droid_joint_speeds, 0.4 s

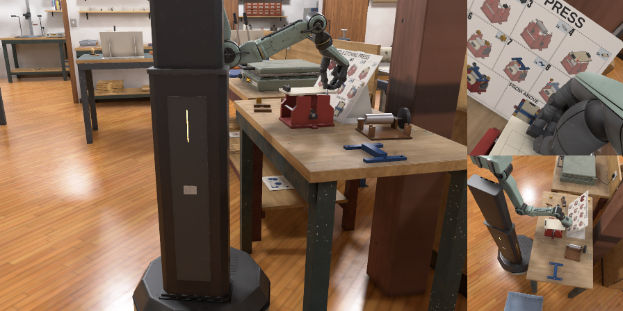R joints 84 10 106 11 -87 -8, 199 -501 1032, 6 15 -99, 32 -94 -13, 7, tips 18 42 148, 30 67 149, 8 70 149, -14 52 67. Torso joints 839. Base. Camera -1507 -285 1300, 94 9 -32, 10 -100 0

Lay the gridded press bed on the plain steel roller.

[-0.01, -0.02, -0.04, -0.02, 0.06, 0.01, 1.00, 0.000, 0.000, 0.000, 0.000, 0.000, 0.000, 0.000, 0.000, 0.000, 0.000, 0.000, 0.000, 0.000, 0.000, 0.000, 0.000]
